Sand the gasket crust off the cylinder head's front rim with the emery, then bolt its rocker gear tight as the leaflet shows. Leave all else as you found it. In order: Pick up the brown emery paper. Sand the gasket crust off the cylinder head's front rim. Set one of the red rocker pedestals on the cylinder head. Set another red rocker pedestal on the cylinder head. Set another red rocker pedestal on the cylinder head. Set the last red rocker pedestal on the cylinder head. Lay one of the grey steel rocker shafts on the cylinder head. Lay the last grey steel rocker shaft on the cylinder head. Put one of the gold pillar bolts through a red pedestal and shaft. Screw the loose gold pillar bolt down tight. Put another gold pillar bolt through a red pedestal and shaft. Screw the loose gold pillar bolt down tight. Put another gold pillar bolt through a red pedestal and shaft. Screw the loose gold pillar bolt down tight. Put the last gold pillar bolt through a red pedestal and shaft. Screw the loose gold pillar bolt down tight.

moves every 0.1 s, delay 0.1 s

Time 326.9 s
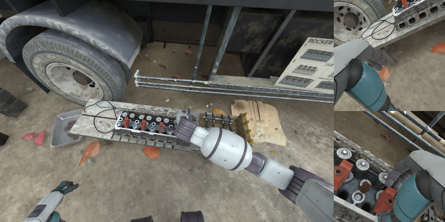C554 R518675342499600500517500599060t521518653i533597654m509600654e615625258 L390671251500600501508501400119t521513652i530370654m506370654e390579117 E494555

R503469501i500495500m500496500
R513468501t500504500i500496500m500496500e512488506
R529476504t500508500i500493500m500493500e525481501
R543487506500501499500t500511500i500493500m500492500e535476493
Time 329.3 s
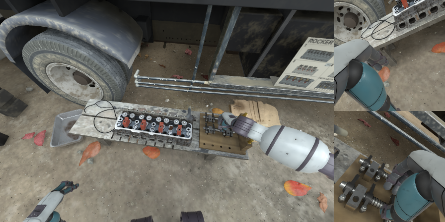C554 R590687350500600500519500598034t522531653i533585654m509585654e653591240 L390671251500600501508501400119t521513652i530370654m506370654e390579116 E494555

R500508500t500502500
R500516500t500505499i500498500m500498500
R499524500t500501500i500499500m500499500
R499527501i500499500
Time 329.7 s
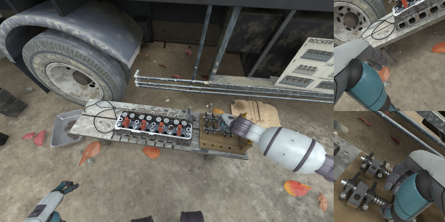C554 R590692350500600500519500598030t522534653i533584654m509584654e652593239 L390671251500600501508501400119t521513652i530370654m506370654e390579116 E494555

R500524501
R500517500500499500500
R500509500
hold
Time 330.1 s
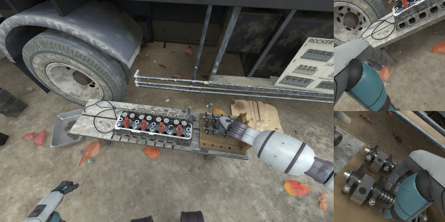C554 R590701350500600500518500598031t521533653i533584654m509584654e649598239 L390671251500600501508501400119t521513652i530370654m506370654e390579116 E494555

hold
Rt500501500i500499500m500498500
Rt500505500i500496500m500495500
hold
Ri500496500m500495500
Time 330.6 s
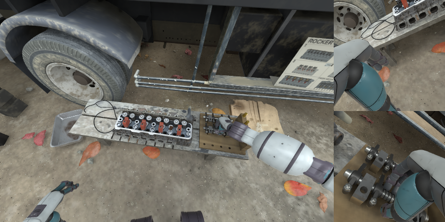C554 R589701350500600500518500598026t522535653i533582654m509581654e648599239 L390671251500600501508501400119t521513652i530370654m506370654e390579116 E494555

Rt500504500i500495500m500495500
Rt500504500m500499500
Rt500504500i501500500m500501500
Rt501513496i499494498m500493497
Rt503526490i498487495m499485494
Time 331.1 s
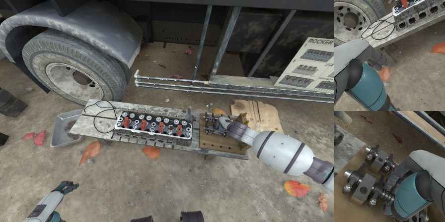C554 R589701350500600500518500598020t522539654i534578655m509579655e648599239 L390671251500600501508501400119t521513652i530370654m506370654e390579116 E494555

Rt504536484i497480493m499479491
Rm498481491
Rm498481491
Rt504535485
hold
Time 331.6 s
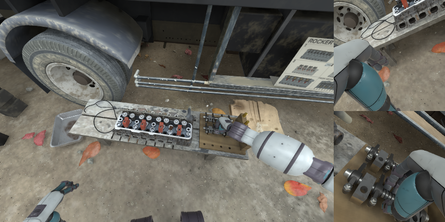C554 R589701350500600500518500598015t522541653i534577654m508577654e648599239 L390671251500600501508501400119t521513652i530370654m506370654e390579116 E494555

R500498500
R500493500
R500486500
R500473501e510484504
R498462501e513479505
R495450501e514476505
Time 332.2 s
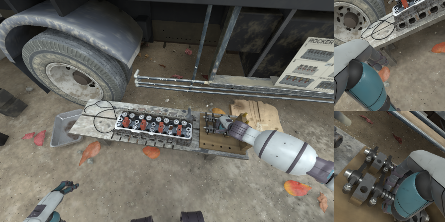C554 R589697349500600500518500598015t522541653i534577654m508577654e650596239 L390671250500600501508501400119t521513652i530370654m506370654e389579116 E494555

R491445499e512477505
R486444500e510479507
R479449500e505487509
R466460501e493505514
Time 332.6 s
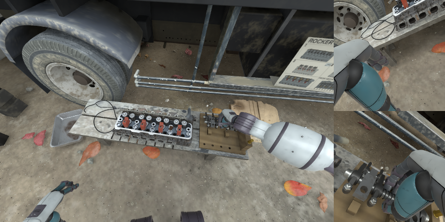C554 R586677350500600500518500598015t522541653i534577654m508577654e655587240 L390671251500600501508501400119t521513652i530370654m506370654e389579116 E494555

R455473502e483521517
R447486502e473534520
R445493503e468537521
R444497503e464538522
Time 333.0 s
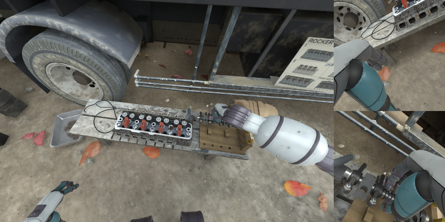C554 R569666351500600500518500598015t522541653i534577654m508577654e650594246 L390671251500600501508501400119t521513652i530370654m506370654e390579116 E494555

R444497504e462536522
R444497503e460533522
R444497502e459530522
R445497502e457528522
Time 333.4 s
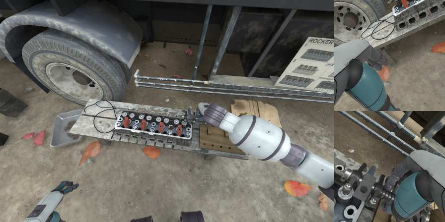C554 R546666352500600500518500598015t522541653i534577654m508577654e634609255 L390671250500600501508501400119t521513652i530370654m506370654e390579116 E494555

R445497502e456526521
R445496503e455523521
R445497503e454520521
R445497502e453518520
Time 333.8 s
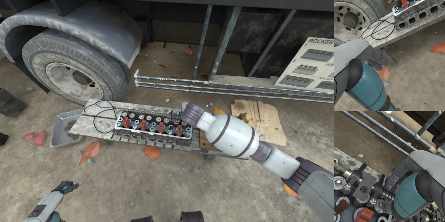C554 R523666354500600500518500598015t522541653i534577654m508577654e616621264 L390671251500600501508501400119t521513652i530370654m506370654e390579116 E494555

R445497503e452515519
R445497502e452513519
R445496503e452511518
R445497502e451509516
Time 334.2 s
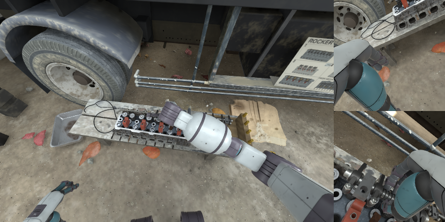C554 R500666356500600500518500598015t522541653i534577654m508577654e596628273 L390671251500600501508501400119t521513652i530370654m506370654e390579116 E494555

R445497503e450506515
R446497502e451504514
R446496502e451502514
R445497502e451500512
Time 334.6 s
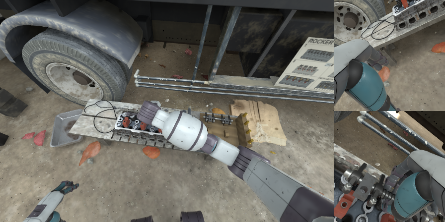C554 R478666357501600500518500598015t522541653i534577654m508577654e575631280 L390671251500600501508501400119t521513652i530370654m506370654e390579116 E494555

R447497502e452498511
R453499500e457498507
R461500499e465498504
R471501498e475498502
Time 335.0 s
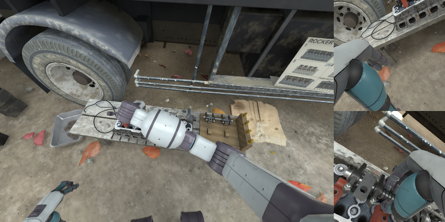C554 R456666359501600500518500598015t522541653i534577654m508577654e555630284 L390671250500600501508501400119t521513652i530370654m506370654e390579116 E494555

R481501498e483499501
R491499499e492500500
R497497499e498500500
Re500499501
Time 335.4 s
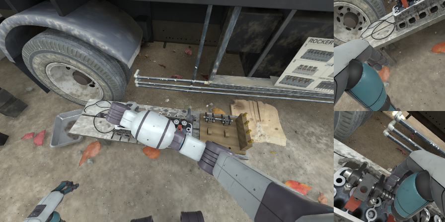C554 R447668358501600500518500598015t522541653i534577654m508577654e547630285 L390671250500600501508501400119t521513652i530370654m506370654e390579116 E494555

hold
R500497500
R500502500
R501506499501500500500
R501508499i497481493m499482492
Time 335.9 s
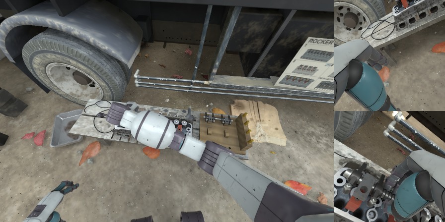C554 R447669358500600500518500598015t522541653i534577654m508577654e547630285 L390671251500600501508501400119t521513652i530370654m506370654e390579116 E494555

R500507499501499500500
hold
R500499499
hold
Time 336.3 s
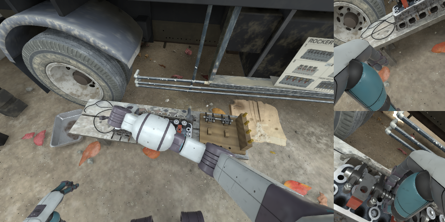C554 R447673358501600501517499599015t522541653i534577654m508577654e548631283 L390671251500600501508501400119t521513652i530370654m506370654e390579116 E494555

hold
hold
R501497501500501499500
R501498501
R500500501
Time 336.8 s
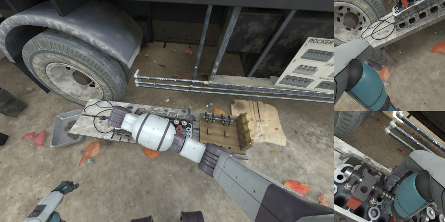C554 R447673358501600501518499598015t522541653i534577654m508577654e547631283 L390671251500600501508501400119t521513652i530370654m506370654e390579116 E494555

R500502500
R500503500
R500503500
R500503500
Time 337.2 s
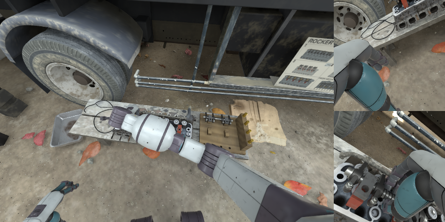C554 R447675358501600501518499598015t522541653i534577654m508577655e547631283 L390671251500600501508501400119t521513652i530370654m506370654e390579116 E494555

R500497500500500500500
hold
hold
hold
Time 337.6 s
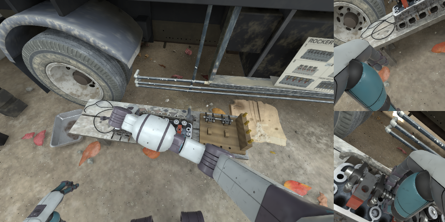C554 R447675358501600501518499598015t522541653i534577654m508577655e547631283 L390671250500600501508501400119t521513652i530370654m506370654e390579116 E494555

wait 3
R500495500
R500492500
R500490500
R500490499
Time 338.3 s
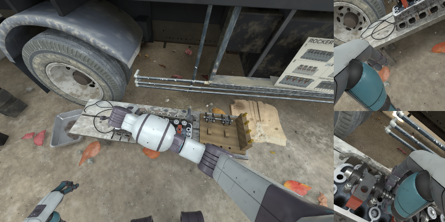C554 R447674358501600501518499598015t522541653i534577654m508577655e547631283 L390671251500600501508501400119t521513652i530370654m506370654e390579116 E494555

R500492499
Rt503535485
hold
hold
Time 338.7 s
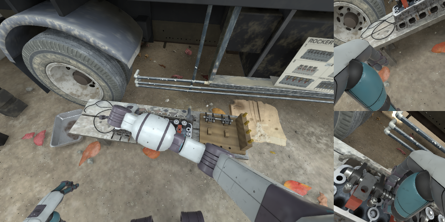C554 R447672358501600501518499598015t522541653i534577654m508577655e547631283 L390671251500600501508501400119t521513652i530370654m506370654e390579116 E494555

R499497500500499498500
R498498499500498497500
R498499499500499497500
hold
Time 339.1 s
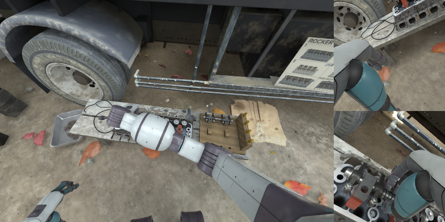C554 R447673358504600501516498599015t521541653i534577654m508577655e546631284 L390671251500600501508501400119t521513652i530370654m506370654e390579116 E494555

R500498500
hold
hold
R500496499
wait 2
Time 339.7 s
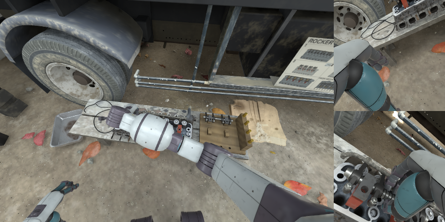C554 R447673358505600501517498599015t521541653i534577654m508577655e546631284 L390671251500600501508501400119t521513652i530370654m506370654e390579116 E494555

hold
R500496499
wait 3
R500497500
R500499500
R500500500
R500501500
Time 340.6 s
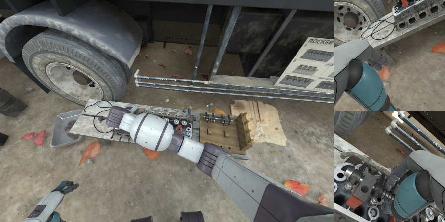C554 R447673358505600501517498599015t521541653i534577654m508577655e546631284 L390671251500600501508501400119t521513652i530370654m506370654e390579116 E494555

R500501500
R500501500
R500501499
R500502499
